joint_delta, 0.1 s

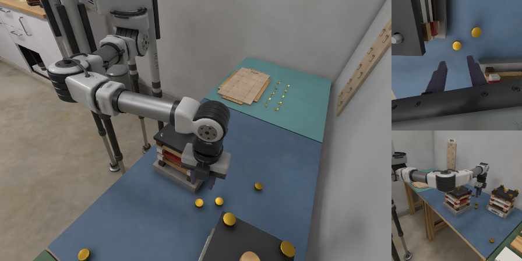R joints 56 93 -89 87 -87 91 -91, 796 -121 140, 0 0 -100, 84 54 0, 39. Torso joints 654. Base. Camera 985 -347 613, -52 51 -69, 66 75 6

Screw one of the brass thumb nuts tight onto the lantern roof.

R499464464499467463490500 B500500500
